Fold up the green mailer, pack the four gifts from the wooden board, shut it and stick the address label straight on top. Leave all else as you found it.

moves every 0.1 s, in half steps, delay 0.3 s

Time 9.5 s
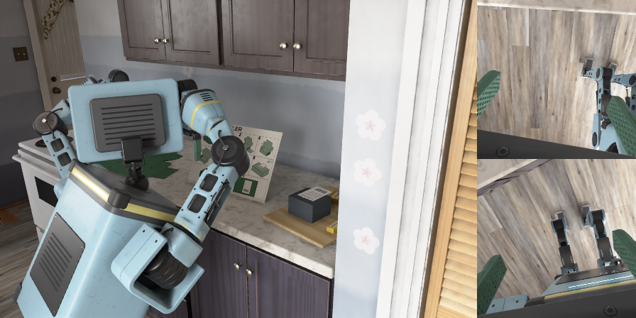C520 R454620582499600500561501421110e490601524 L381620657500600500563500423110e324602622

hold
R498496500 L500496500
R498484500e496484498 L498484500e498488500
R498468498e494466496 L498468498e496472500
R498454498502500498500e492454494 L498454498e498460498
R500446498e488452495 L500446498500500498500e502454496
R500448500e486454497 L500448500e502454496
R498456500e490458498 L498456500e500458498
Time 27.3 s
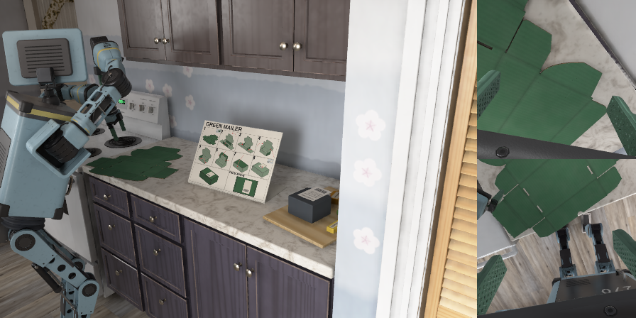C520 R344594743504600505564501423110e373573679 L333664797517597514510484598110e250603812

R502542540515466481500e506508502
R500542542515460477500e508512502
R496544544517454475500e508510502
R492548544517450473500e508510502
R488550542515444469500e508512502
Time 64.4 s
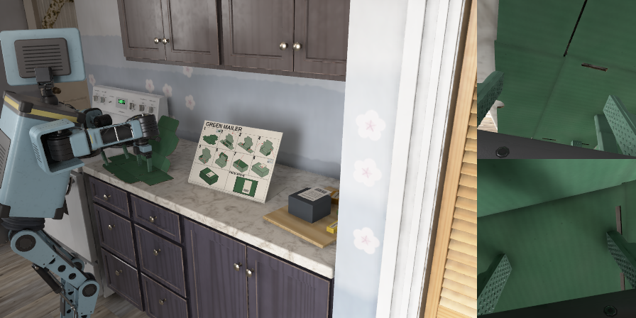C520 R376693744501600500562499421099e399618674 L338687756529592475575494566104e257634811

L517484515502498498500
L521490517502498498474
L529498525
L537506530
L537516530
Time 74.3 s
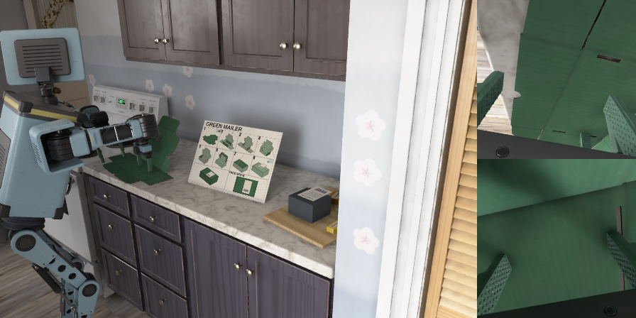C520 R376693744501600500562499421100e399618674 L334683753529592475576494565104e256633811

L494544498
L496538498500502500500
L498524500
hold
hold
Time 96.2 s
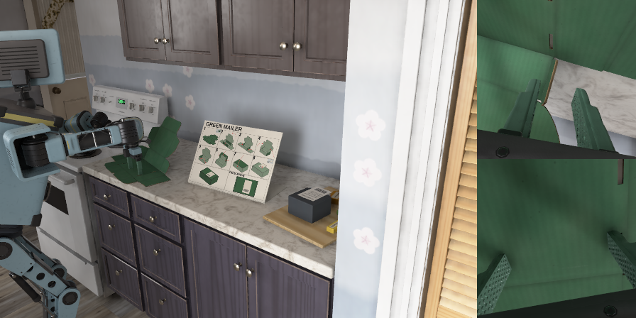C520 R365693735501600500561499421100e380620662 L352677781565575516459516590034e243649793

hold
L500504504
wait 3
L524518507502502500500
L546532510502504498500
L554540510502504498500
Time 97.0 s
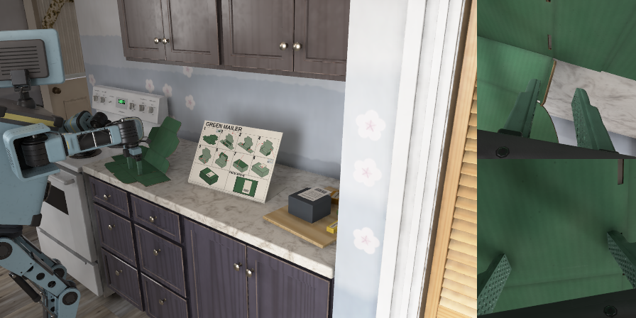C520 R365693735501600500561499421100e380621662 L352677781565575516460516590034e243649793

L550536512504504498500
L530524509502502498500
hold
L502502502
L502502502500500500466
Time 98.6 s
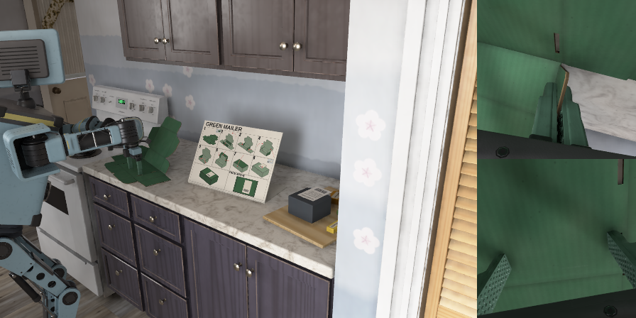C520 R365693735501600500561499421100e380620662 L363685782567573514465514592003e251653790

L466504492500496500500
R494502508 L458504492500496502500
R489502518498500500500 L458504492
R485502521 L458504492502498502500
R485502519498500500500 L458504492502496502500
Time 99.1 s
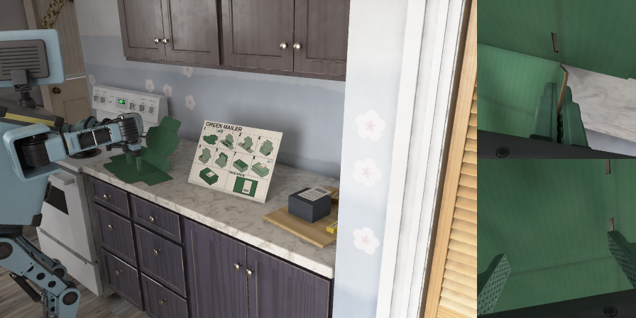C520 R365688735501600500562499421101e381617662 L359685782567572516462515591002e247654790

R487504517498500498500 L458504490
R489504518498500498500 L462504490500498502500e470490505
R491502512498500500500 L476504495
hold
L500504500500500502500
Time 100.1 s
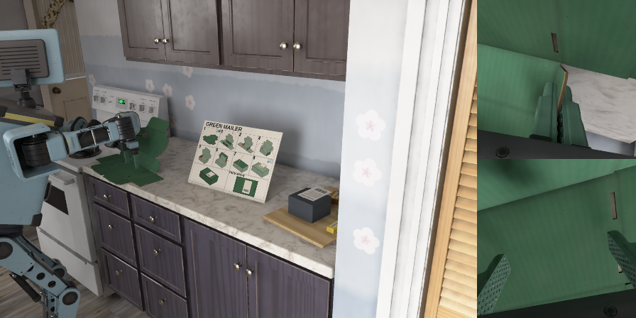C520 R361688742502600498562497421101e375618669 L345685780566572519458515589002e235653792

hold
R500502500
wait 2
R508522504500494500500
R514544507500488500500 L500504500500500502528
R510546504
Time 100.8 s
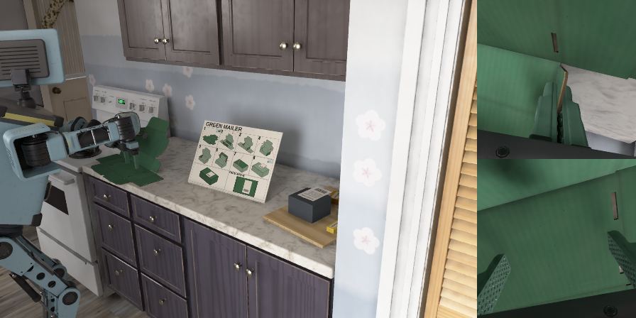C520 R361688742502600498562497421101e375619669 L345685780566572519458515589002e235653792

R502534502 L500498498
R502536500 L486486495
R502534500496500498500 L474470495
L468462495
L464464490502506502540
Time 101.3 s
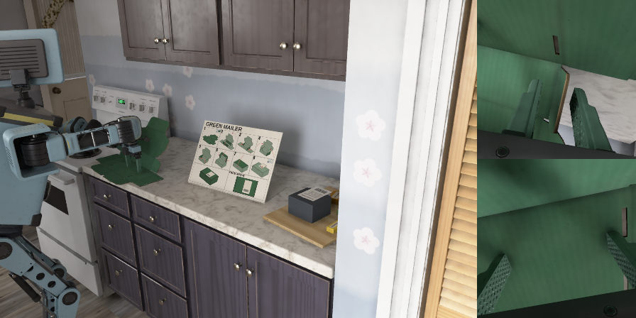C520 R362693743501600500566499425099e375622669 L344685778566573519458515589030e236653792

L449474476509536514500
L434484461517568527540
L430492451519582531540
L438498445521586529538
L459512434523588523500
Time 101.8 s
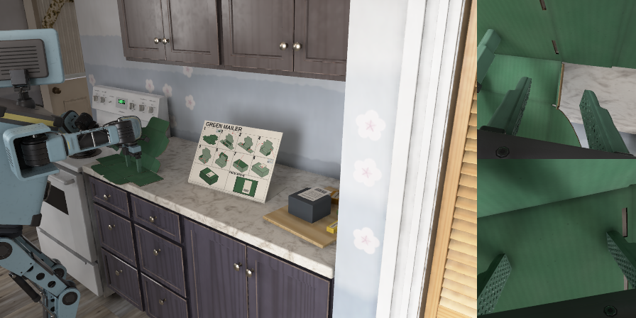C520 R362693743501600500566499425099e375622670 L332676773563577511474507596059e227646794

L477526425525586517500e534498506
L491538428524576511500e546508504
L499546440518560509500
L506556456510536504500
L509558472504514502500
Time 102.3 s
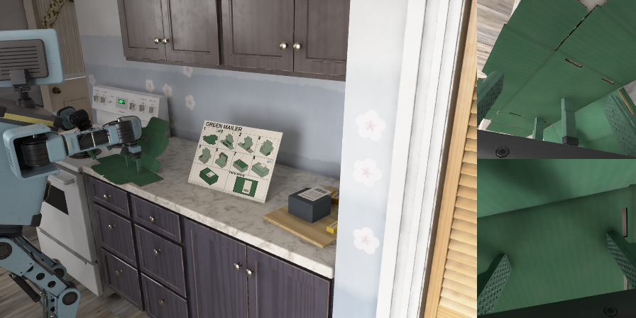C520 R362693743501600500566499425099e375622669 L319678755543589487551488585104e225640796

L507538486500504500500
hold
L504502504500500500500
hold
L504504504
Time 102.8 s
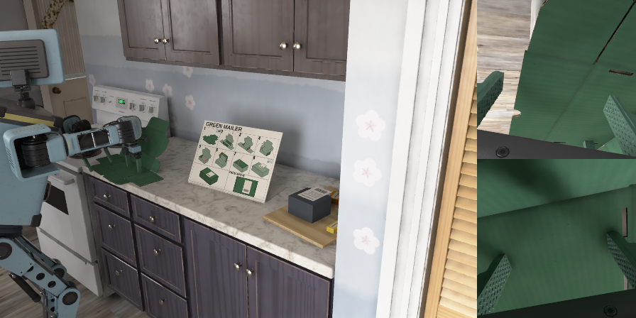C520 R362693743501600500566499425099e375623669 L320690746538591484570484570104e233646795

L504520508502498498500
L508534510504496496500
L513526517502498496500
L519508519
L517500519
L513498513
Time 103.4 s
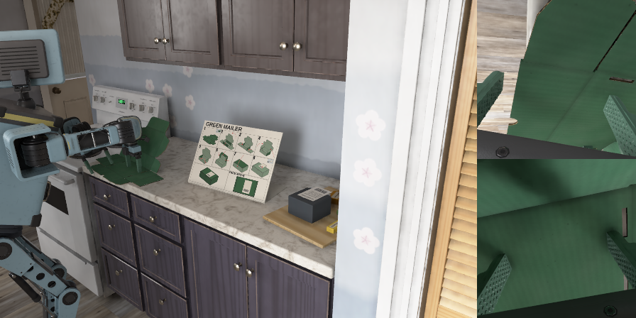C520 R362693743501600500566499425099e375623669 L320694746539591486568482571104e233648794

L511492513
L511486513498500502500
L511482513496500504500
L513478513496500504500
L515478513496502506500
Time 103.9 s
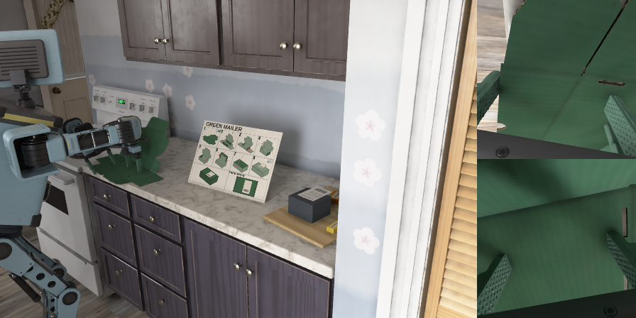C520 R362693743501600500566499425099e375623669 L323694749539591485569482570106e234648794

L517476513494502506500
L519474515494502506500
L521474517494502506500
L519476517
L517476517498500500491
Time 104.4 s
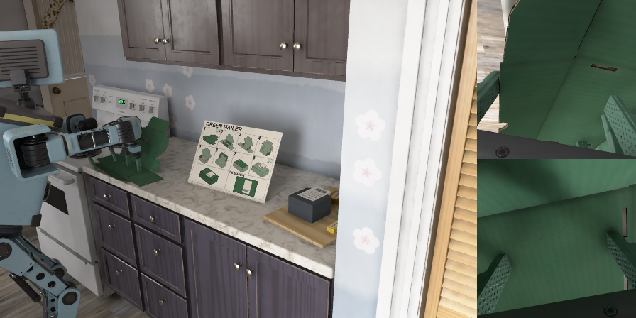C520 R362693743501600500566499425099e375623670 L324689750533592480572490569106e237645795

L517476517e510482502
L519476517500498498472
L521484519502496498500
L523492523502496498473
L531498529
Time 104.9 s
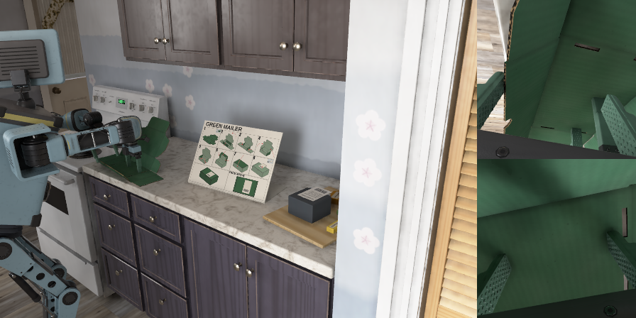C520 R362693743501600500566499425099e375623670 L328682752529593476574494567097e241642795

L538506536
L538516538
L536524536
L531532531
L525534527
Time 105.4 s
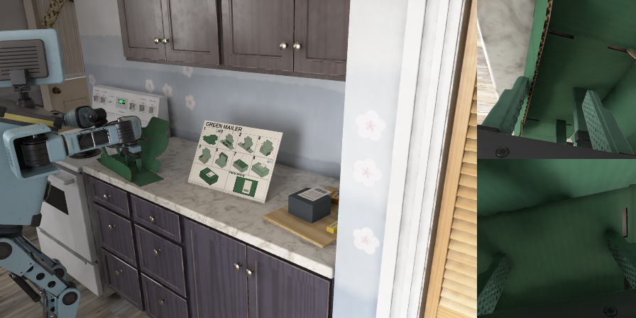C520 R362693743501600500566499425099e375622670 L334679757531592477573493568057e245641795

L517524519
hold
hold
hold
L507514512
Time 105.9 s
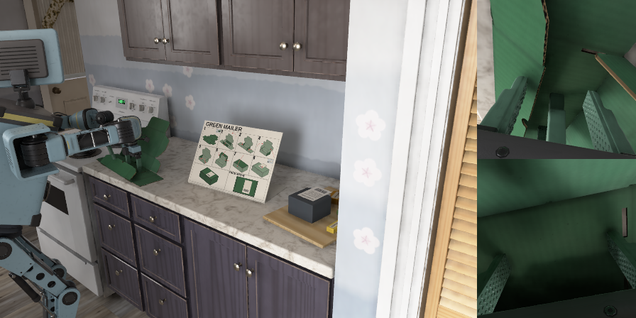C520 R362693743501600500566499425099e375623670 L340684763530592476573494568059e249643794

hold
hold
hold
L486482493
L465452476502500498460
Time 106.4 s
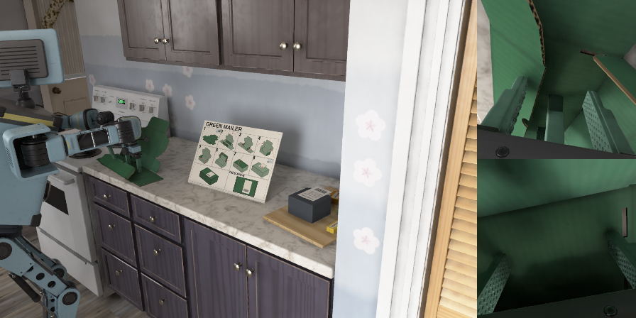C520 R362693743501600500566499425099e375623670 L340685763530592476573494568058e249643794

L449446470502500500460
L439454475500502502460
L430468505498504508468
L424482535495504512500
L420498542494504508500
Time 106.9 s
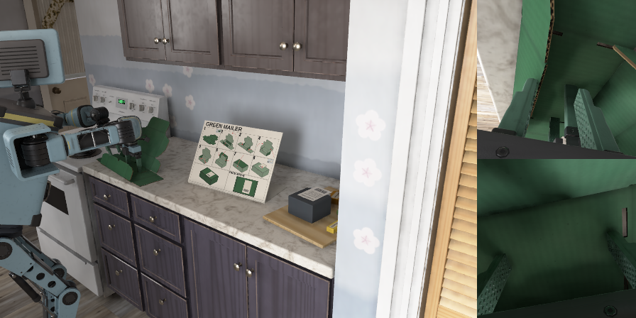C520 R362693743501600500566499425099e375622670 L333677758531592477572493569032e245640795

L418516536492504502500e400484498
L421530528490502498500
L427538521490500496500
L442556505492500496500
L460568492496500496500
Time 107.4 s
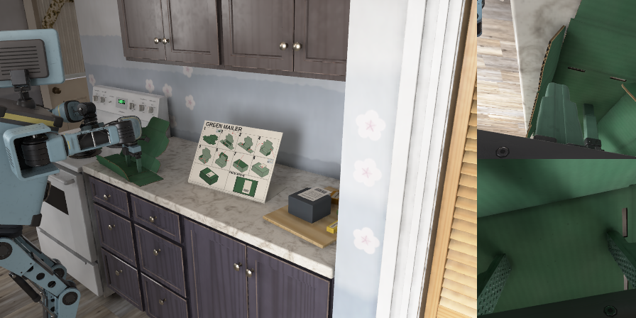C520 R362693743501600500566499425099e375622670 L312673764525593473575499566000e224635797

L482548493498500498500
L496518500
hold
hold
hold
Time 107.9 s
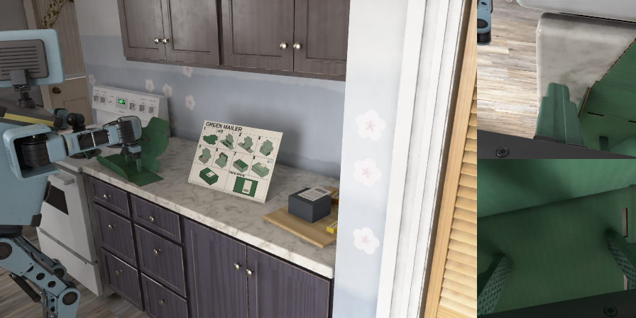C520 R362693743501600500566499425099e375623669 L298686764529590467575500566000e206634793

hold
L504500504
hold
L504502504
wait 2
L527518487
L553532476
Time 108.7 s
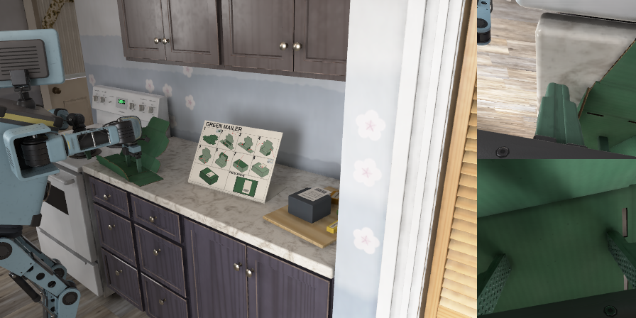C520 R362693743501600500566499425099e375623670 L298686764529590467575500566000e206634793

L564524499
L563510531
L564502541500502502500
L566502535502502504500e570508507
L571502515504500506500
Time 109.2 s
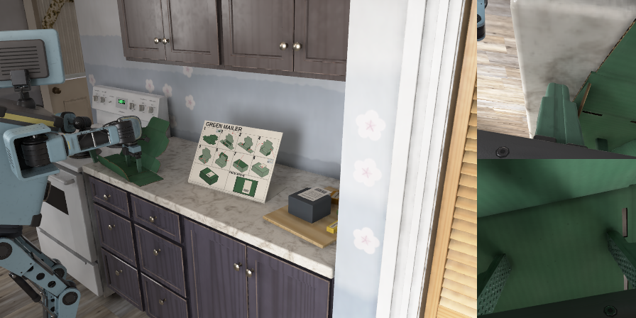C520 R362693743501600500566499425099e375623670 L308690763529590467575500566000e215640794

L570502497506500508500
L563504475504502508500
L552502458500502506500
L533502441
L515504439498500502500
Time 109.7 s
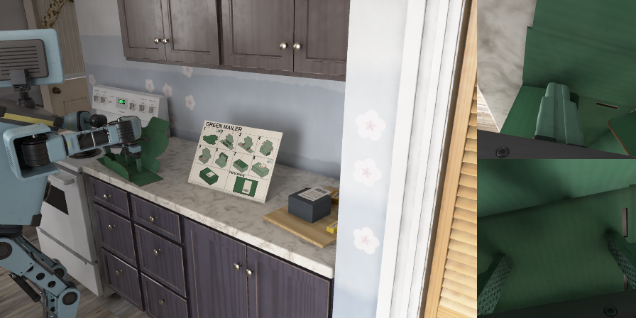C520 R362693743501600500566499425099e375622670 L326690766523592470576502565000e235643795

L506504460
L502502494
L496502538500500498500
L489502574502500496530
L474502581506512494500
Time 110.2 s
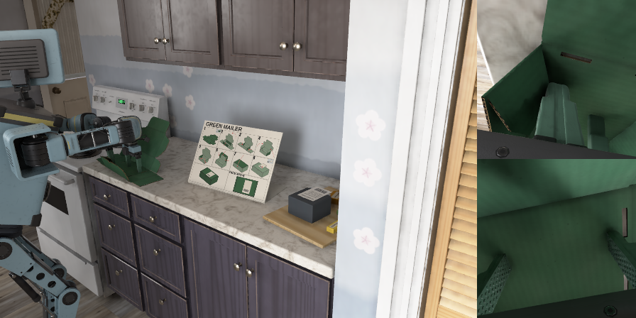C520 R362693743501600500566499425099e375622670 L332690753520593469576505564000e247645794

L467500575514528493500
L473496569525550489500
L483494565531572489532
L483496559529582489500
L478498553525586489500e490480506
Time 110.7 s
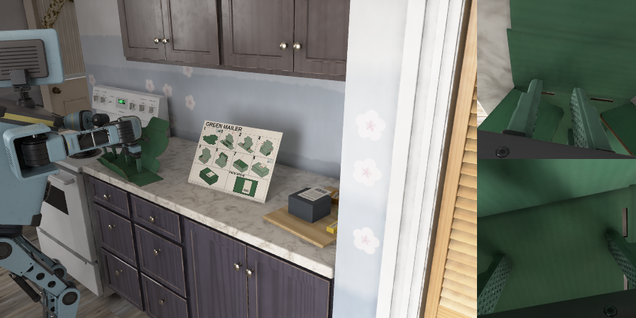C520 R362693743501600500566499425099e375622669 L326690771521594473585496552030e238643795

L474496551523586489500
L474498549522586491500
L476500549520588491500
L476502547518582491500
L482516537511560488500
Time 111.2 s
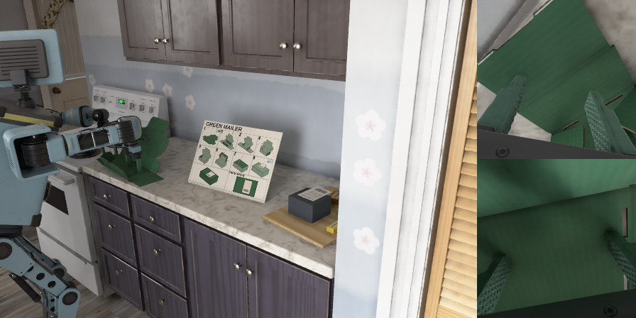C520 R362693743501600500566499425099e375623670 L319688785514597482595481475062e235638797

L489528524503534488500
L495524514498516494500
hold
hold
hold
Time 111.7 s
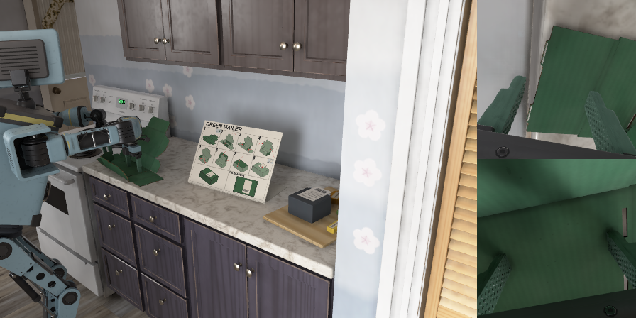C520 R362693743501600500566499425099e375623670 L314691794515598484565478427062e229638797

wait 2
L475508477
L452512454
L464518464
L493520488
L508516494
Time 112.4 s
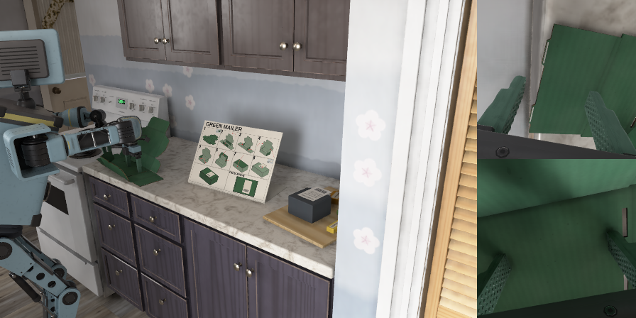C520 R362693743501600500566499425099e375622670 L312691792514598483564478427062e227638796

L514508493
L514502491
L512500493
L508492494
L508484494502500502500
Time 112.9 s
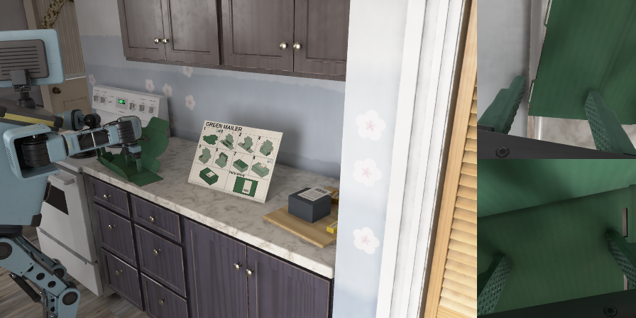C520 R362693743501600500566499425099e375623670 L308694786514598483564478426062e223639796

L508478492504500504500e514484505
L510476490504500504500e516484505
L513476489506500506500
L515474487508500508492
L519474483508500508500
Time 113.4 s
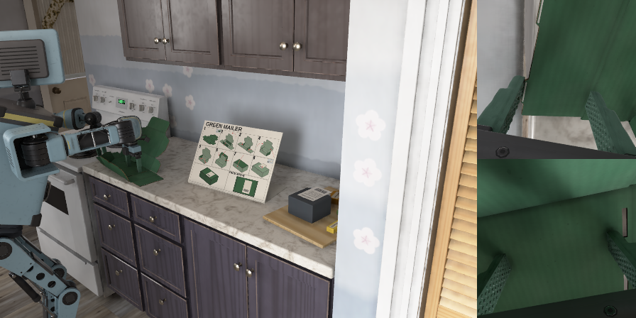C520 R362693743501600500566499425099e375623669 L309691785512598487565482426064e225637796

L523474477506500506487
L529478475502500504500
L537482478500500502491
L545488474
L545494470
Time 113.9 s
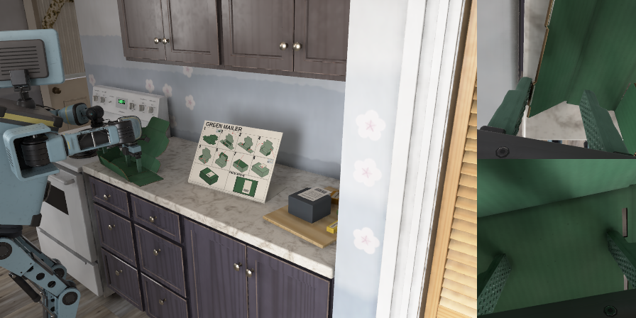C520 R362693743501600500566499425099e375623669 L312683781505600495566493425047e233635797

L531500481
hold
hold
hold
hold
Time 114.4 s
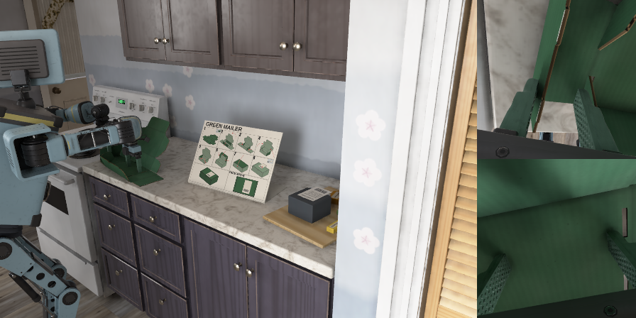C520 R362693743501600500566499425099e375623670 L321679774504600495566494425038e245635796

R502486498496500498500e498482502 L511496517498500500512
R504440494e502454494 L521490531500500500540
R507400486502502500500 L520480535500500500535
R507400468504510504460 L513474525
R522430455506532510460 L510468508502500500500
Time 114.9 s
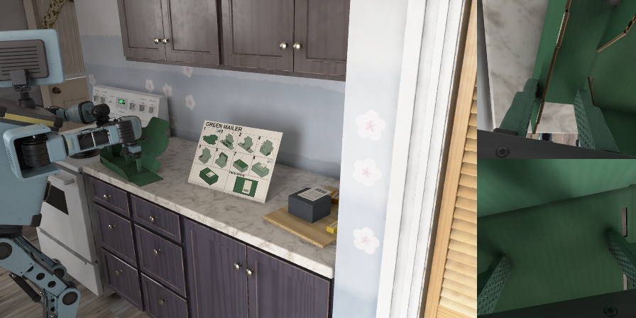C520 R362693743501600499566499425101e375621670 L322679775504600495566493425045e245635796

R540460452505554516460 L514462495504500502500
R552480448507570520460 L529472471504500504500
R556486446507578522460 L546486450
R556490446509580524460e538502408 L555496436502500504500
R556494450509580524460 L559500433504500504500
